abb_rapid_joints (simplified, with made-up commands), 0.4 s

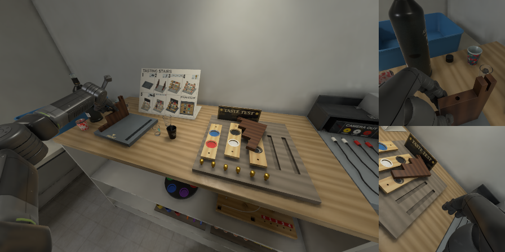R joints 137 77 -88 121 98 -84 31, 403 -297 234, 9 2 -100, 96 27 9, 96, tips 15 -12 123, 21 106 124, 4 106 125, -13 107 122, -28 104 102. L joints 109 66 -100 55 59 -58 96, 613 691 98, 55 -3 -83, -5 -100 0, 11, tips 15 -31 125, 23 -56 126, 6 -57 126, -10 -43 56, -22 -42 51. Torso joints 209. Base. Head 20 29. Camera 142 32 431, 76 30 -58, 34 -94 -4
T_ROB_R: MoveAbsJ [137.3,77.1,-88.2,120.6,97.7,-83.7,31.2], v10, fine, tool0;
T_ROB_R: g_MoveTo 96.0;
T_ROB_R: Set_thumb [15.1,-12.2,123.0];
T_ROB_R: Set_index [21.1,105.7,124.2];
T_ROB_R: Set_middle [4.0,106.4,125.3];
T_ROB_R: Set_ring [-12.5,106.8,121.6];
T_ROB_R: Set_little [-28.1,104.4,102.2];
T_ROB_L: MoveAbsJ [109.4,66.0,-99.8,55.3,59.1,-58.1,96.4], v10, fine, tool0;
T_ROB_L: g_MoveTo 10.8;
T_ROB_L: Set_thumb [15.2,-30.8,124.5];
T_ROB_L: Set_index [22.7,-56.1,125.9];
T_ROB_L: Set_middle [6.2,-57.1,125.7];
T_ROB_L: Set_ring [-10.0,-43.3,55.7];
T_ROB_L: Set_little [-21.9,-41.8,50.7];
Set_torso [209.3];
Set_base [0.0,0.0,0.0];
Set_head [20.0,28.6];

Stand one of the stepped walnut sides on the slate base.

T_ROB_R: Set_thumb [14.9,-12.0,123.1];
T_ROB_R: Set_index [21.1,105.6,124.3];
T_ROB_R: Set_middle [3.9,106.3,125.3];
T_ROB_R: Set_ring [-12.6,106.7,121.6];
T_ROB_R: Set_little [-28.2,104.3,102.2];
T_ROB_L: MoveAbsJ [109.1,66.1,-99.8,55.4,59.0,-57.9,96.6], v10, fine, tool0;
T_ROB_L: g_MoveTo 11.1;
T_ROB_L: Set_thumb [15.4,-29.9,124.6];
T_ROB_L: Set_index [23.6,-57.0,125.9];
T_ROB_L: Set_middle [6.0,-58.2,125.6];
T_ROB_L: Set_ring [-10.1,-43.5,55.6];
T_ROB_L: Set_little [-21.1,-41.0,51.4];
Set_base [0.0,0.1,0.0];
Set_head [20.2,28.6];
